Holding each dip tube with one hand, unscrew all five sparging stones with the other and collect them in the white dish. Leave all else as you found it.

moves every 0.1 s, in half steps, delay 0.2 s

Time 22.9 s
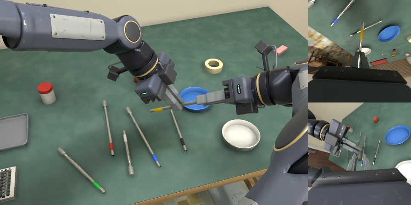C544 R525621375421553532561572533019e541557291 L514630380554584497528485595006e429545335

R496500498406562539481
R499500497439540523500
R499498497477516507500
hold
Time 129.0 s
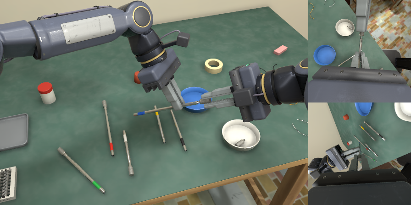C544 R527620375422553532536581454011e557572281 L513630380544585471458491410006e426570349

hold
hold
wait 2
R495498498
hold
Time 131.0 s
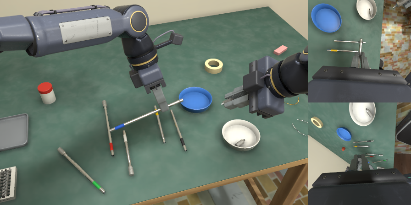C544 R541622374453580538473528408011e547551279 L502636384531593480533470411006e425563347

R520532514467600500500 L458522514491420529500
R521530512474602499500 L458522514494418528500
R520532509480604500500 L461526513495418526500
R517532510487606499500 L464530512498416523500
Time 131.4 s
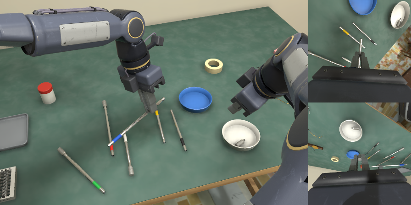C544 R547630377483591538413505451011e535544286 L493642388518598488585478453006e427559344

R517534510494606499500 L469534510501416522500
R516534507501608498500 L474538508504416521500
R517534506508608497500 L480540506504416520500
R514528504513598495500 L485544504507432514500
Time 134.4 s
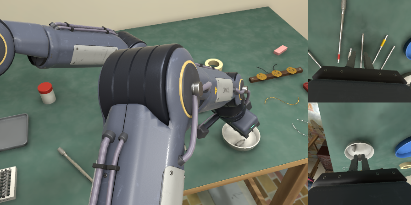C544 R554655380537588529438500579011e499555311 L483650385500600500594500535023e433550336

R499502497500500500500 L486498439500514500500
L492500468498508499500
hold
hold
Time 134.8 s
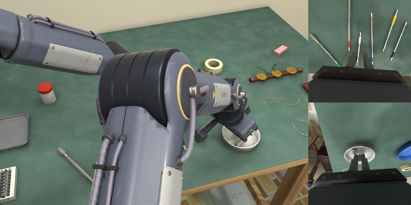C544 R554656380537588529438500579016e499556311 L480648370500600501598500522023e430542331

L498498499
hold
hold
R498486499 L500522500
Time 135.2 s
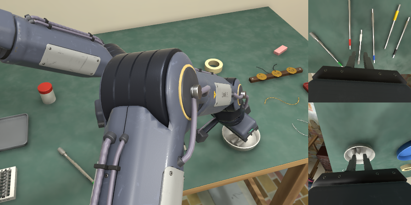C544 R554656380537588529438500579021e499555311 L480648369501600500598499521023e429542331

R498474499 L500544500
R499458497 L497556501
R499450497 L499550502
R498454499 L500536500
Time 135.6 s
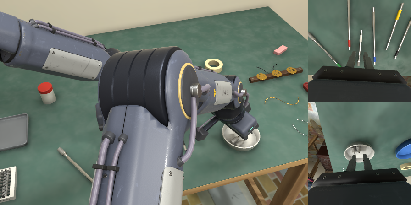C544 R554653380537588529438500579021e499553310 L480654369501600500598500521023e432546333

R498466499 L498522499
L500508500
hold
R499498497
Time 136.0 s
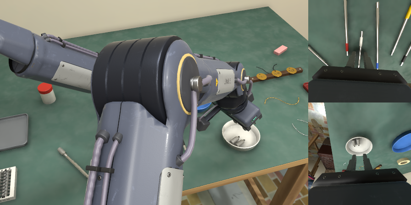C544 R554645380537588529438500579021e498549308 L480661370501600500598499521023e433549335

L499498497502500501476
hold
L499498497500500500500
hold
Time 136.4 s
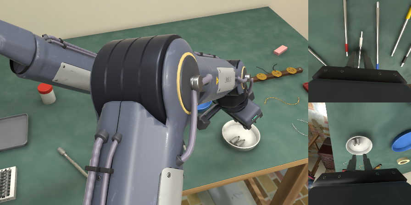C544 R554645380537588529438500579021e498549307 L480661370500600500598500521023e434549335

hold
hold
hold
hold
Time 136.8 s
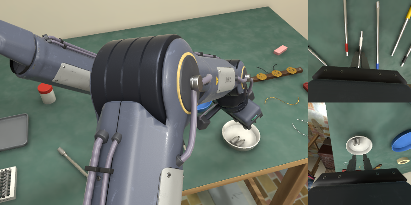C544 R554645380537588529438500579021e498549307 L480661370500600500598500521006e434549335

R496484494507512510503 L498478499
R492470490513526524500 L500456500500496500500
R487460485522548543500 L511432500498482490500
R485460484526566560500 L523422504496464480500
R482460485524578572500e551478470 L539422511493450471500
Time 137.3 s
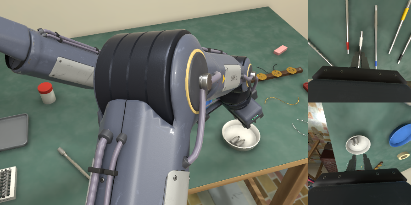C544 R553640379528591531454484588024e502544304 L481654370502600500597498526006e431545333

R482460487517580574500e547486473 L554436516492444470500
R482460487510582575500e546492477 L566450519488442468500
R482456485503580576500e544496480 L574458520484442467500
R482456485494578576500 L575462523480446467500
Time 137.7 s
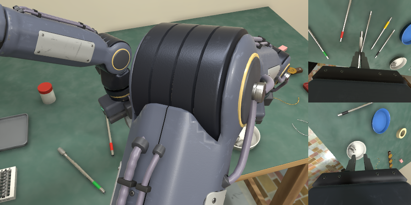C544 R549632376499593536523466591024e512540297 L491640373523597498577482561006e426541332

R482458485487576577500 L575464523477448468500
R481458485481576577500 L565468521477454472500
R481456485474574576500 L556470517480460476500
R476454485465572578500 L543476511484470482500
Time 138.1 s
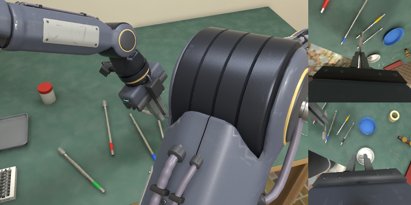C544 R546624373469587538578500563024e519540295 L506634378544590497545481587006e427544335

R473458486458566578500 L530484507489480486500
R465468491450562576500 L515490505493488492500
R456480495447558575500
R455494502445550569500
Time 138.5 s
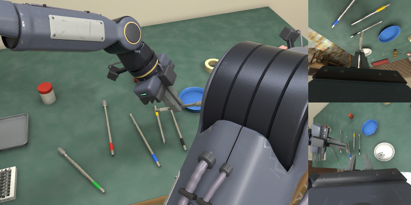C544 R541615371442573536581557513024e525545295 L514630380554584497528485595006e428546336

R463502505446542561500
R471508507454530547500
R476506505466522535500
R487502501483512519500
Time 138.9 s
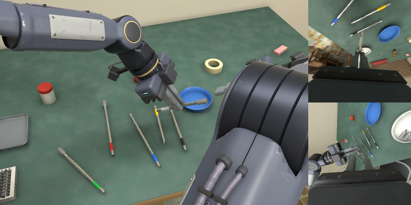C544 R533616372424557532547582466024e529553298 L514630380554584497528486595006e428546336

hold
hold
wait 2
R480512506495502502500
R462524511490506502500
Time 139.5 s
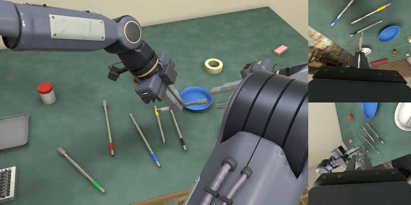C544 R532616372421553532538582457024e530555299 L514630380554584497528486595006e428546336

R458526514490506502500 L498498499501500498500
R470516508493504501500
R484508502
R494502499499502502500
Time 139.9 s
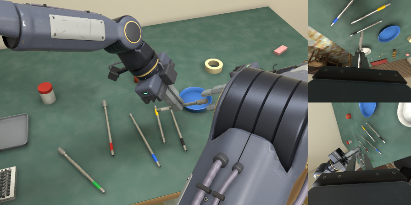C544 R526621375422553532535580451024e527555301 L514630380554584497528485595006e428546336

hold
R498498499500500500476
hold
hold
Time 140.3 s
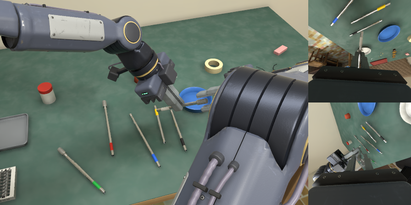C544 R525621375421553532533580450024e527555301 L514630380554584497528485595006e428546336

hold
hold
hold
hold
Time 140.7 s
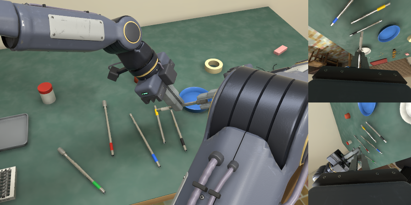C544 R525621375421553532534580450011e527555301 L514630380554584497528485595006e428546336

hold
R498498499540474485500e499504502
R499498497580448468500
R499498497600434459500
R499498497599434461500
R498498499600432459500
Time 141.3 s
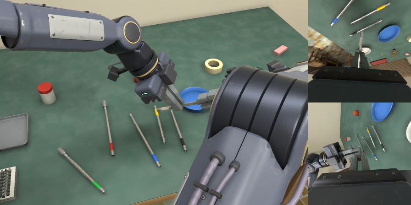C544 R525621375422553532556583500011e528555300 L514630380555584497528485595006e428546336

R500498500599434461500
R499496497601432460500e511506496
R499498497600432459500
R499496497600434459500
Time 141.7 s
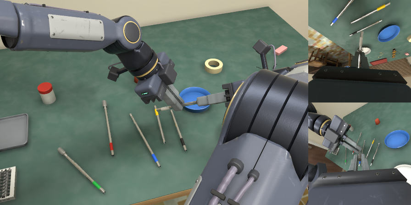C544 R525621375421553532555537575011e531555298 L514630380554584497528485595006e428546336

R498496499599434461500
R501498498601432460500
R501498498601432460500
R501496498600434459500
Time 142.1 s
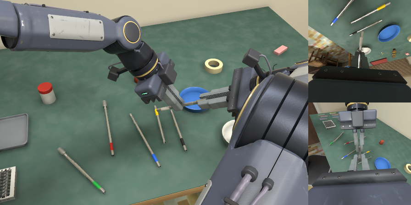C544 R525621375421553532512463592011e534555296 L514630380555584497528485595006e428546336

R499496497599434461500e509504495
R499496497601432460500
R498498499601432460500
R501496498599434461500 L496500498
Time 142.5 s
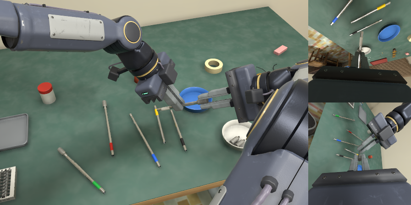C544 R525621375421553532460417539011e536555295 L514630380554584497528485595006e428546336

R501496498601434460500
R501496498601434460500
R501496498601432460500
R501496498599434461500
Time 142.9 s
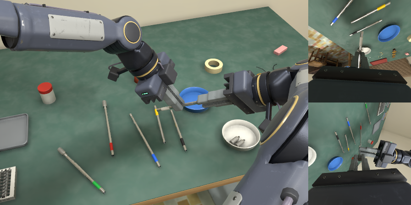C544 R525621375421553532438434457011e540556292 L514630380555584497528485595006e428546336

R501496498599434461500
R501496498601434460500e515510491
R501496498601432460500
R501496498599434461500
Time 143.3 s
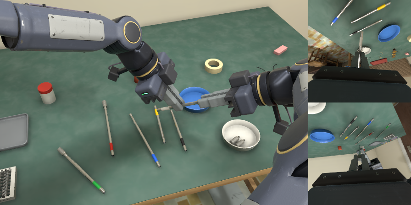C544 R525621375421553531463501407011e543558290 L514630380555584497528485595006e428546336

R501496498598436463500
R501496498574452472500
R501496498550468481500
R501496498535478485500
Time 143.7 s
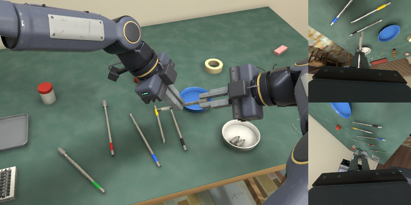C544 R525621375421553531510562422011e547560288 L514630380555584497528485595006e428546336

R501496498532480488500
R501496498532480488500
R499498497532480488500e532532484
R501496498524486491500e538540480
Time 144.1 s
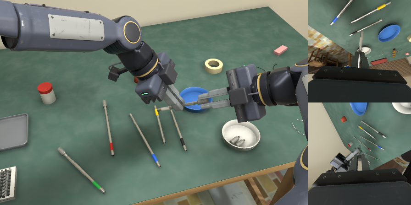C544 R525621375421553531528576442011e548561287 L514630380555584497528485595006e428546336

hold
hold
hold
R501496498500500500510
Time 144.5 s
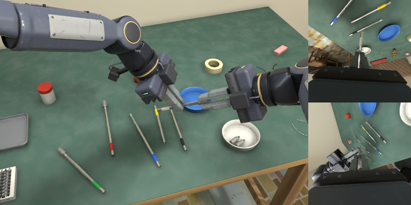C544 R525621375421553532535580452011e553566284 L514630380555584497528485595006e428546336

R501496498500500500508
hold
hold
R496498498487510505500
R496500498452532520500
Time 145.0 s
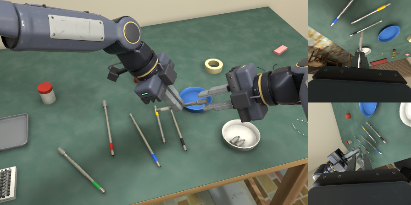C544 R526621375421553532535581452021e553566284 L514630380554584497528485595006e428546336

R496498498419554534500
R496498498404566538500
R496498498401568539500
R496500498400566541500
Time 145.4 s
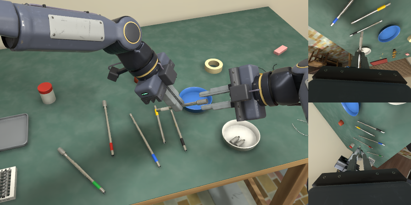C544 R526621375421553532499551414019e551563285 L514630380554584497528485595006e428546336

R496500498399568540500
R496498498401566539500
R496496498401566539500
R496498498400566541500
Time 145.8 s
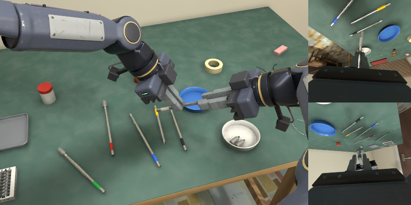C544 R525621375422553532451479415019e547560287 L514630380554584497528485595006e428546336

R498498499400566541500
R496498498399568540500
R496500498399568540500
R496498498400568541500
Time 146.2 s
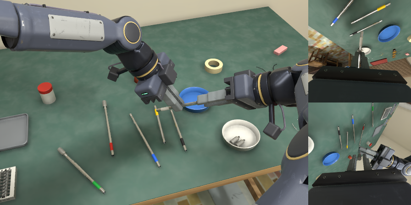C544 R525621375421553532440423480019e544558289 L514630380554584497528485595006e428546336

R498500499400568541500
R498498499401566539500
R496500498401566539500
R496498498401566539500
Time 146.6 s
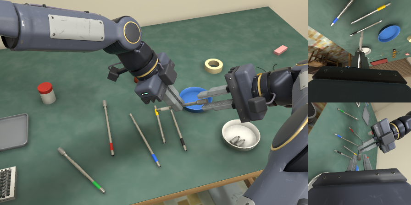C544 R525621375421553532474425561019e541557292 L514630380554584497528485595006e428546336

R496498498400568541500
R498498499399568540500e479500517
R498500499399568540500
R496498498401566539500
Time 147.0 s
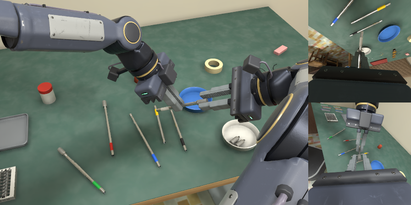C544 R525621375421553532528485595019e537556294 L514630380554584497528485595006e428546336

R497498497403568540500
R496498498400568541500
R498498499400568541500
R498500499401566539500
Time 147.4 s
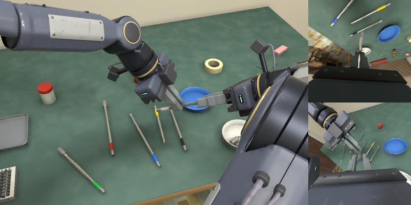C544 R525621375421553532560556557019e534555296 L514630380554584497528485595006e428546336

R498498499399568540500
R496498498401566539500
R498498499412560535481e483504514
R496500498447536520500
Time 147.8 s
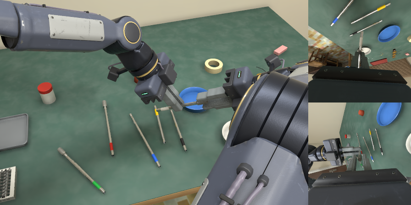C544 R525621375421553532543584467019e531555298 L514630380554584497528485595006e428546336

hold
R499498497497502501500
hold
hold
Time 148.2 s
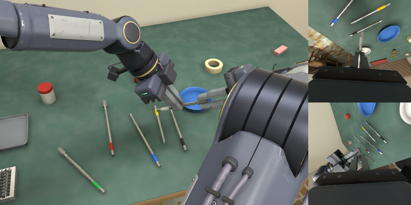C544 R525621375421553532534580450011e530555299 L514630380554584497528485595006e428546336

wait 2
R498498499540472485500
R499498497580446468500
R499498497601434460500
R499496497601434460500
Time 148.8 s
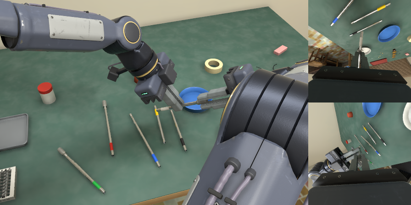C544 R525621375421553532549585479011e531555299 L514630380554584497528485595006e428546336

R499496497600432459500
R501496498600432459500
R501498498601432460500
R501498498601432460500
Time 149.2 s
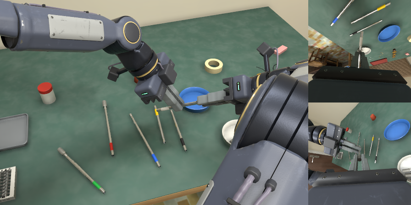C544 R525621375421553532560554559011e534555296 L514630380555584497528485595006e427546336

R501498498601432460500e510506493
R501496498599434461500
R499496497601434460500
R501496498601434460500
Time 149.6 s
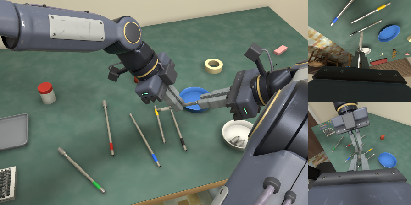C544 R525621375421553531519472594011e537556295 L514630380554584497528485595006e428546336

R501496498599434461500
R501498498600434459500
R501498498599434461500
R501496498601434460500
